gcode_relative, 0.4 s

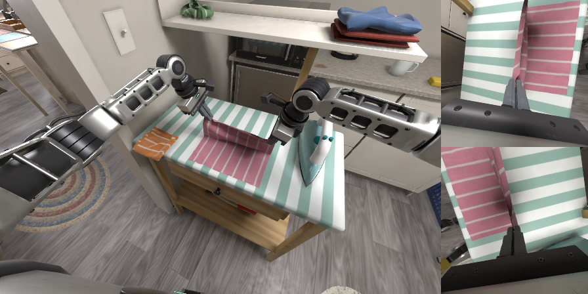R 520 -99 958, 23 18 -96, 93 -32 17, 2. L 586 126 979, 20 -40 -89, -86 36 -35, 2. Base. Head 9 49. Camera 117 12 1355, 65 10 -75, 15 -99 0

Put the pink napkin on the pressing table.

T1 G91 G1 X-36.3 Y11.2 Z-16.8 A1.1 B4.3 C0.7 S0.0
T2 G91 G1 X-45.8 Y13.6 Z-22.0 A1.0 B5.6 C-0.9 S0.0
